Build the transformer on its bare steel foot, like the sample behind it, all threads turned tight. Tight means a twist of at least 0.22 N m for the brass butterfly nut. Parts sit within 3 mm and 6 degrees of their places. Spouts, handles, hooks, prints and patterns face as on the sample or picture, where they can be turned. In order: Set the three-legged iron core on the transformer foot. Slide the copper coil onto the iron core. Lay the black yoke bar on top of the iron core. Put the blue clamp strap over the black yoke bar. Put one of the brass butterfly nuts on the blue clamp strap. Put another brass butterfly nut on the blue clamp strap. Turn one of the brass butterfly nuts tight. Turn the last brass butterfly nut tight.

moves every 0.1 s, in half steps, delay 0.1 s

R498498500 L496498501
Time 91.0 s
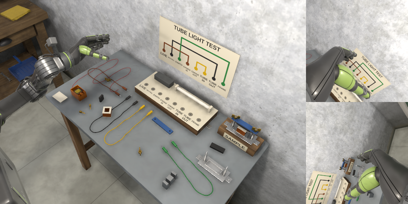C549 R520684310523507597590536476096t515488623i521606624m504606625r487607622l472604602e452737247 L458650452599513511510506401096t515512623i521394624m504394625r487393622l472396602e374705449

R498492500 L496492501
R498478498e500482500 L498478500e500482500
R496462499e498464500 L498462498e500464500
R496448499e502452500 L496448499e502452500
R498446500e506450497 L496446499e504452501
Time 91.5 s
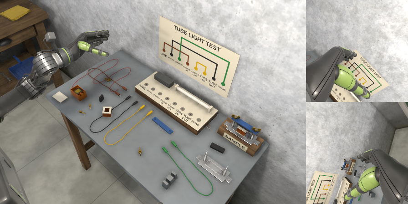C549 R520677310523507597590536476096t515488623i521606624m504606625r487607622l472604602e453730247 L458643452599513511510506401096t515512623i521394624m504394625r487393622l472396602e374698449

R498450500e504452497 L498450500e502454500
R496458501e498460500 L498460500e498460500
R496470501e489470504 L496472499e492470500
hold
hold
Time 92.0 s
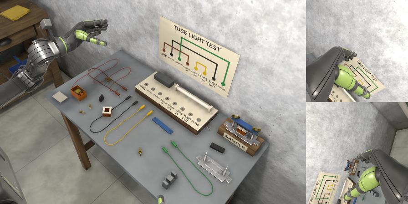C549 R520669310523507597590536476096t515488623i521606624m504606625r487607622l472604602e452721247 L458634452599513511510506401096t515512623i521394624m504394625r487393622l472396602e373689449

hold
hold
R498496498
L498496500 B501499499
B506493497
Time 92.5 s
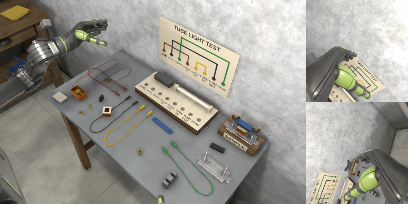C549 R520668310523507597590536476096t515488623i521606624m504606625r487607622l472604602e452721247 L458634452599513511510506401096t515512623i521394624m504394625r487393622l472396602e374689449

B515483493
B524472489
B531464485
B537457482
B540454480
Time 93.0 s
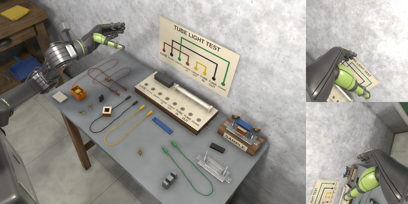C549 R538668298528507596589536472096t515488623i521606624m504606625r487607622l472604602e468721239 L483634443599513506505506400096t515512623i521394624m504394625r487393622l472396602e399689444

B541452480
B539455481
B535458483
B529466485
B522474489
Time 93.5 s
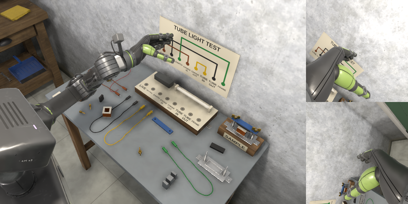C549 R567669279534507594587536466096t515488623i521606624m504606625r487607622l472604602e491721225 L521634427599513500499507400096t515512623i521394624m504394625r487393622l472396602e436689434

B513485493
hold
hold
hold
hold
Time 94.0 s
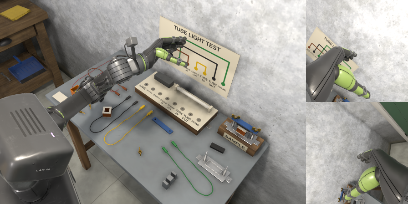C549 R568668277535507593587535465096t515488623i521606624m504606625r487607622l472604602e495721222 L525634426599513499498506400096t515512623i521394624m504394625r487393622l472396602e441689433

hold
hold
R500498498
hold
hold
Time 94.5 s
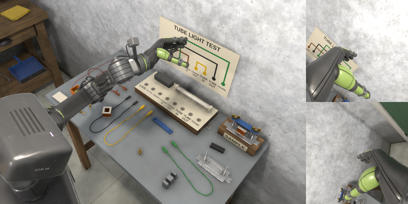C549 R570668276535507593587536465096t515488623i521606624m504606625r487607622l472604602e495721222 L527634425599513498497506400096t515512623i521394624m504394625r487393622l472396602e442689432

hold
L497512494502510502500t500492501i500507501m500508500r500508500l500506503
L497528486507520505500t500489501i500512501m500512500r500512500l500509505
L495542483511528506500t500487501i500514501m500512500r500512500
L494546479513532506500t500488500i500511500m500512500r500512500l501506503
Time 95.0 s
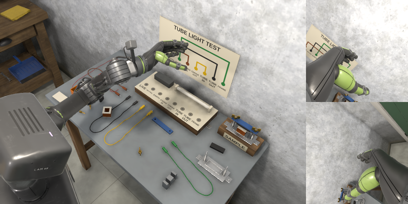C549 R570668276535507593587536465096t515488623i521606624m504606625r487607622l472604602e495721222 L526639422598516487485511402080t515501624i521406626m504405625r488404622l472403606e436693434

L494550479513534506500t500488500i500511500m500512500r500512500l501509503
L495550476513536506500t500489500i500510500m500512500r500512500l501510502e429514510
L497552476512536508500t500491500i500504500m500502500r500506500l500508501
L497554476514536508500t500497500i500503500m500504500r500504500l499500499
L497554476514538508500t500491499i500505499m500503499l499500498
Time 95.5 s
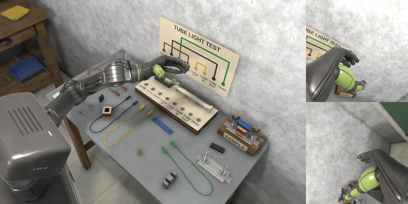C549 R570668276535507593587536465096t515488623i521606624m504606625r487607622l472604602e495721222 L526656414586527456450522416052t515486624i521419626m504418625r488419622l473418611e418697436

L497554474514536508500t501479496i500513498m500508498r500501500
L497556474514536508500t500496500i500503500m500502500
L497556474514536508500t500508501i500496501m500499501
L497556476514536508500
L497556474514536508500
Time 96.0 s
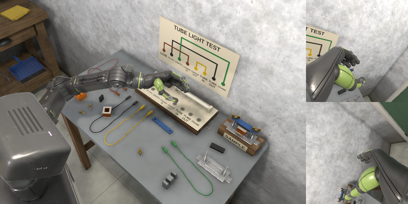C549 R570668276535507593587536465096t515488623i521606624m504606625r487607622l472604602e495721222 L525672406565539435424526440049t515485624i521421626m504421625r488420622l473417609e408692438

L497556474514536508500
L499556474514536508500
L499558474514536508500
L499560472514536508500
L500562469513538506500
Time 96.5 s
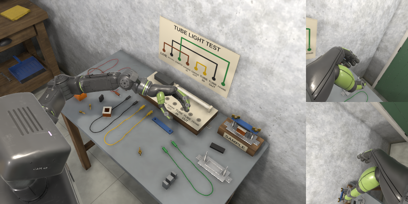C549 R570668276535507593587536465096t515488623i521606624m504606625r487607622l472604602e495721222 L524687400541551424409526468050t515486624i521421626m504420625r488420622l473417609e411693438

L500560469513538506500
L498558470515536505500
L498560470516536507500
L499562472516536507500
L501562471514536508500
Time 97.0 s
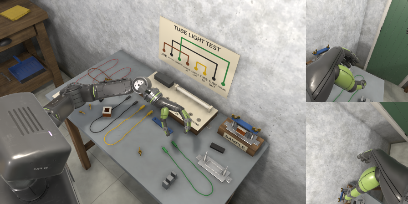C549 R570668276535507593587536465096t515488623i521606624m504606625r487607622l472604602e495721222 L524704392511562422402521504050t515486624i521421626m504420625r488420622l473417609e422701433

L501564471513536506500
L500564469515536505500
L500568469516534507500
L500566469514534508500
L500568469514536508500
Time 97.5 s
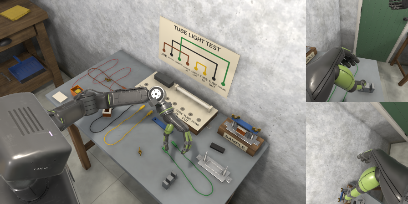C549 R570668276535507593587536465096t515488623i521606624m504606625r487607622l472604602e495721222 L523723384482571432408513538050t515486624i521421626m504420625r488420622l473417609e436705427

L500570469516536507500
L498570470515534505500e558498473
L498570470513534506500
L498560480509524504500
L500550488507514503500
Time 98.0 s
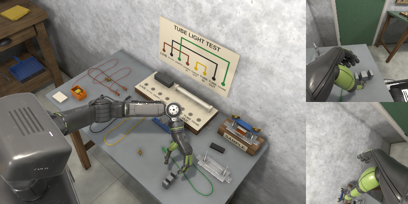C549 R570668276535507593586536465096t515488623i521606624m504606625r487607622l472604602e495721222 L523743376458576450424501565050t515486624i521421626m504420625r488420622l473417609e451705419

L497528496504506501500
hold
L496498501
hold
L498498500
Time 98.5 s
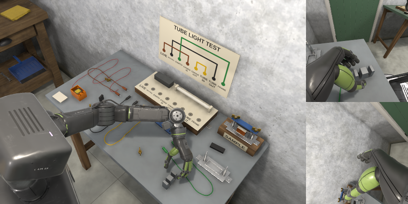C549 R570668276535507593587536465096t515488623i521606624m504606625r487607622l472604602e495721222 L522746376457577452425500566050t515486624i521421626m504420625r488420622l473417609e452706417

hold
L497502496t500487500i500512500m500512500r500512500l500513500
L494510491500498498500
L489518486t500488500i500513500m500512500r500512500l500512500
L487522484t500490500m500507500r500511500
L487522484498498500500t500497500i500507500m500505500r500505500l500505500
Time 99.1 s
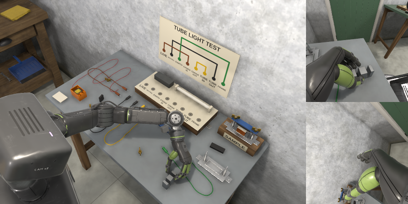C549 R570668276535507593587536465096t515488623i521606624m504606625r487607622l472604602e495721222 L521750373458577452425500566021t515471625i521435626m504435626r487435622l472432609e450709417

L489518486i500502500m500505500r500501500l500505500
L490512492500500500500t501487496i500508498m500503499r500503499l500506500
Lt503473490i499514495m500505497r500504499
Lt504467486i499517493m500507496r500505498l500503500
L496500499t503469487
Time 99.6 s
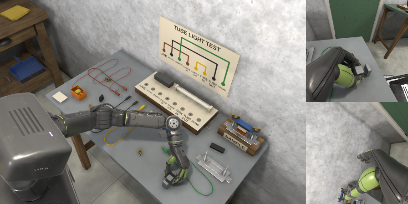C549 R570668276535507593587536465096t515488623i521606624m504606625r487607622l472604602e495721222 L520752371458577451424500565018t515470624i521437626m504436625r487436622l472439609e449710416

Lt503467486i499520493m501510497r501505498l500502500
Lt503467485i499521492m501510496
Lt503467486r501504499
Lt502469487i500519493m500509497r500503499
Lt501471488m500508497
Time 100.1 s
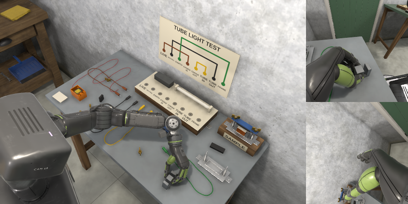C549 R570668276535507593587536465096t515488623i521606624m504606625r487607622l472604602e495721222 L520752371458577451424500565018t517469624i520436626m504437625r488438621l472441609e449710416

Lt501473489i500518494
L498496500t500474490i500516494m500507497r500502500
L498488500t500475491i499516495
L498472500t500476491i499515495
L498454500r501504499
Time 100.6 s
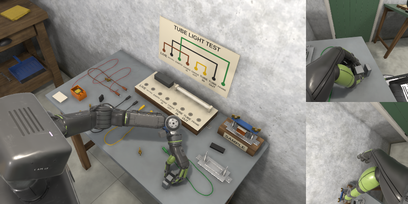C549 R570668276535507593587536465096t515488623i521606624m504606625r487607622l472604602e495721222 L520749371458577451424500565018t515470624i520436626m503436625r487437622l472441609e449710417

L498446502t501478492m501507498
L498446502
L498456500i500515495r500503499
L498476500
hold
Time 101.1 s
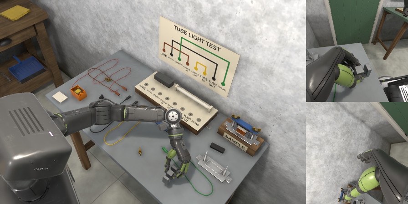C549 R570668276535507593587536465096t515488623i521606624m504606625r487607622l472604602e495721222 L520740371458577451424500565018t516470624i521436626m504436626r487437622l472441609e449707419

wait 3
L496494501
hold
L496494501
hold
hold
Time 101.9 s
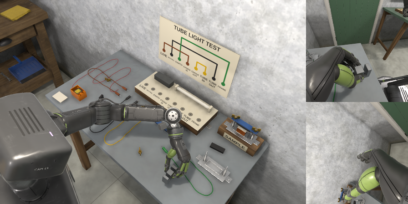C549 R570668276535507593587536465096t515488623i521606624m504606625r487607622l472604602e495721222 L519740371458577451424500565018t516470624i521436626m504436626r487437622l472441609e448707419

L507490505500490500500
L518482511500480500500
L527474515500472498500e490490514
L534470516500466498500e489488516
L534470516500464498500t500479493i500514496m500507497
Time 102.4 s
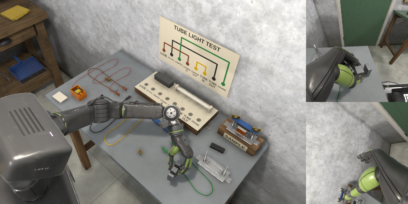C549 R570668276535507593587536465096t515488623i521606624m504606625r487607622l472604602e495721222 L526736374469577444413501550018t516470624i521436626m504436626r487437622l472441609e446705422

L534470516500464498500
L535472514500464498500
L535474514500464498500
L536476516500462500500t500479493i499512496m501506498
L536478516500462500500
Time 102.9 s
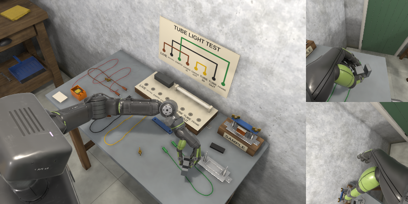C549 R570668276535507593587536465096t515488623i521606624m504606625r487607622l472604602e495721222 L538729378492577437401501514019t515471624i521437626m504437626r487437622l472441609e444704425

L533480514502464498500t501480493
L533482514502464498500
L533482514500462498500
L535482514500462498500t501478492m500506497
L535484514500464498500t502476492i499513495
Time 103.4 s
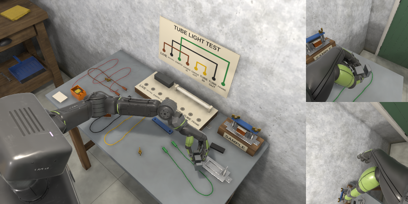C549 R570668276535507593587536465096t515488623i521606624m504606625r487607622l472604602e495721222 L549725381515577438402503480019t515471624i521437626m504437625r487437622l472441609e444702425

L535486512500464500500
L535488512500464500500t502475491i499514495m500507497e517498491
L535488512500462498500t502474490i500515495e520502486
L535490514500462498500t502473490i500516495r501504499e523506481
L535492514500464498500m501508497
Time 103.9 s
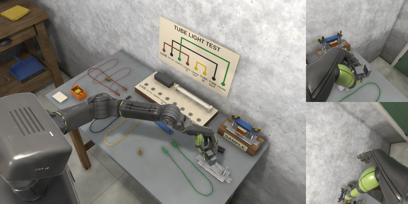C549 R570668276535507593587536465096t515488623i521606624m504606625r487607622l472604602e495721222 L558724384533577445412503452018t515470624i521437626m504437625r487437622l472441609e449703422

L535494514500464498500
L533500512500464498500t502474490m500507497
L526508507500472498500t502475491i499514495
L515516505500482498500
L505512503500490500500t502476492
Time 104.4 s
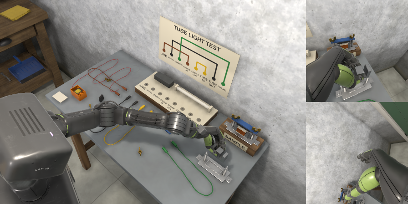C549 R570668276535507593587536465096t515488623i521606624m504606625r487607622l472604602e495721222 L567726387547576456428504431018t515470624i521437626m504437625r488437622l472441609e455707415

Lt502477492r500503499
Li500513495
Lm501506498
hold
Lt502475491i500514495
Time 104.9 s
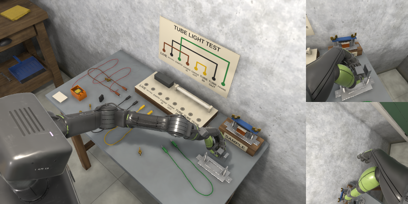C549 R570668276535507593587536465096t515488623i521606624m504606625r487607622l472604602e495721222 L568727388548577457429504429018t515470624i521437625m504437625r488437622l472441609e455707414

hold
Lt502474490i499515495m500507497r500504499
hold
hold
L496508503498500502500
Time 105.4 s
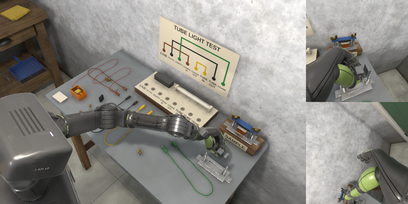C549 R570668276535507593587536465096t515488623i521606624m504606625r487607622l472604602e495721222 L568727387548577457429504429018t515470624i521437626m504437625r487437622l472441609e455707414

L494522503497498505500
L494540501
L496552501
L496560501e494518489
L496556503500498500500e496516489
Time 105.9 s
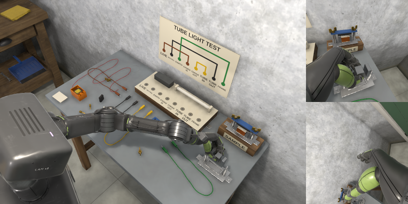C549 R570668276535507593587536465096t515488623i521606624m504606625r487607622l472604602e495721222 L567739388546577456430501429018t515470624i521437626m504437625r487437622l472441609e454711412

L496548503e496514489
L496536501
L496518501
hold
L498496500
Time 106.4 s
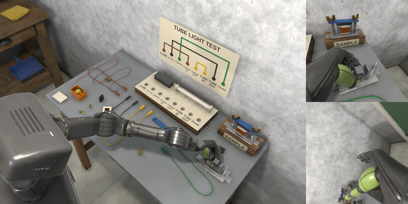C549 R570668276535507593587536465096t515488623i521606624m504606625r487607622l472604602e495721222 L567748388546577456430501428018t515470624i521437626m504437625r487437622l472441609e453714410

hold
hold
L496496501502502498500
L494498501
L494500501502502498500
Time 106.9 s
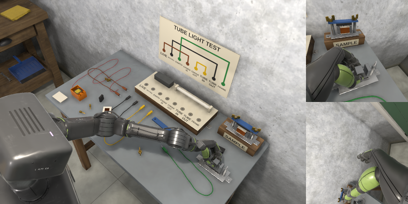C549 R570668276535507593587536465096t515488623i521606624m504606625r487607622l472604602e495721222 L567748388547577457430502429018t515470624i521437626m504437625r487437622l472441609e452714410

L496502501
L498504500
L498506500
L498506500
L496504501
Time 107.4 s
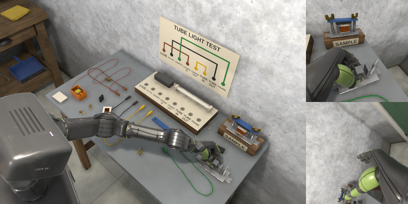C549 R570668276535507593587536465096t515488623i521606624m504606625r487607622l472604602e495721222 L567750388547577457429503429018t515470624i521437626m504437625r487437622l472441609e452715409

L496500501
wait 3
Lt502481494i500512497m501505498
Lt500493498i500504499m500502499r500501500
Lt500501500i500499500m500499500r500499500l500499500
L498496500t500503500i500497500m500497500r500496500l500496500
Lt500504500i500495500m500495500r500495500l500494500
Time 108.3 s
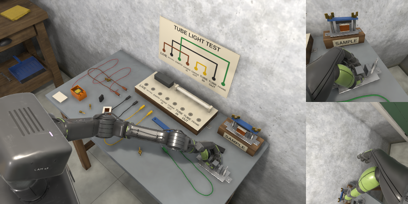C549 R570668276535507593587536465096t515488623i521606624m504606625r487607622l472604602e495721222 L567751388547577457429503429023t515473624i521435626m504435625r487436622l472440609e452715409

L498494500t500515499i500484499m500485500r500483500l500482501
L496476501t500524499i500476499m500481500r500478500l500473500
L491454504t500519500i500481499m500483500l499479500
L470438516498496498500m500489500r500489499l501490499
L445436531495492497500i500498500m500494500l501495498
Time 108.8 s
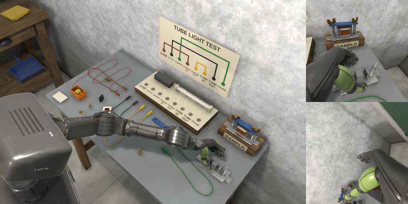C549 R570668276535507593587536465096t515488623i521606624m504606625r487607622l472604602e495721222 L565742389548577457430503428069t515496624i521411625m504413625r487412622l471412610e450714412

L423442545495488495500l501497499e432494552
L410452552495486495500
L407460555493486495500
L408464552493486493500
L406466553495486493500
